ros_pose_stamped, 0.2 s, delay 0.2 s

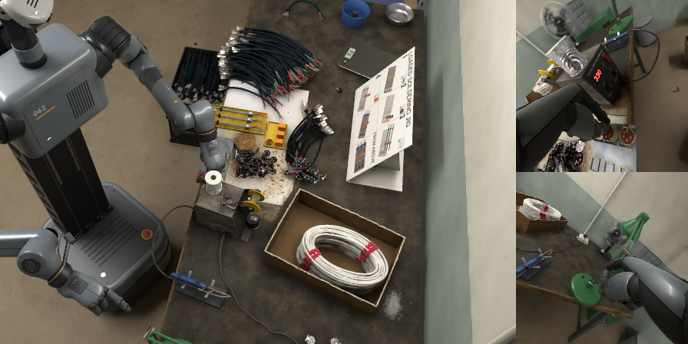R 528 -266 955, 26 5 -96, 94 20 26, 0, tips 35 77 94, 30 110 120, 6 40 64, -13 37 60. L 390 270 799, 0 0 -100, -91 42 0, 0, tips 15 -41 123, 24 -51 125, 6 -44 64, -13 -42 57. Base. Camera 1079 -409 2322, -32 44 -84, 76 64 4
right_pose: {position: {x: 0.5281, y: -0.2660, z: 0.9552}, orientation: {x: 0.624, y: 0.770, z: 0.103, w: 0.085}}
right_gripper: {position: 0.0000}
right_thumb: {thumb_x: 0.0355, thumb_y: 0.0773, thumb_z: 0.0944}
right_index: {index_x: 0.0296, index_y: 0.1103, index_z: 0.1205}
right_middle: {middle_x: 0.0056, middle_y: 0.0403, middle_z: 0.0644}
right_ring: {ring_x: -0.0130, ring_y: 0.0374, ring_z: 0.0596}
left_pose: {position: {x: 0.3899, y: 0.2700, z: 0.7991}, orientation: {x: -0.536, y: 0.844, z: -0.001, w: 0.001}}
left_gripper: {position: 0.0000}
left_thumb: {thumb_x: 0.0153, thumb_y: -0.0413, thumb_z: 0.1231}
left_index: {index_x: 0.0238, index_y: -0.0510, index_z: 0.1251}
left_middle: {middle_x: 0.0056, middle_y: -0.0443, middle_z: 0.0639}
left_ring: {ring_x: -0.0135, ring_y: -0.0421, ring_z: 0.0567}
base: {forward: 0.0000, left: 0.0000, turn_left: 0.000}

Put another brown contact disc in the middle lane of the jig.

right_pose: {position: {x: 0.5285, y: -0.2658, z: 0.9552}, orientation: {x: 0.624, y: 0.770, z: 0.103, w: 0.085}}
right_thumb: {thumb_x: 0.0352, thumb_y: 0.0775, thumb_z: 0.0948}
right_index: {index_x: 0.0298, index_y: 0.1103, index_z: 0.1199}
right_middle: {middle_x: 0.0056, middle_y: 0.0407, middle_z: 0.0647}
right_ring: {ring_x: -0.0128, ring_y: 0.0371, ring_z: 0.0596}
left_pose: {position: {x: 0.3895, y: 0.2693, z: 0.7950}, orientation: {x: -0.565, y: 0.825, z: -0.001, w: 0.001}}
left_gripper: {position: 0.0003}
left_thumb: {thumb_x: 0.0201, thumb_y: -0.0514, thumb_z: 0.1200}
left_index: {index_x: 0.0228, index_y: -0.0391, index_z: 0.1201}
left_middle: {middle_x: 0.0056, middle_y: -0.0450, middle_z: 0.0631}
left_ring: {ring_x: -0.0135, ring_y: -0.0428, ring_z: 0.0560}
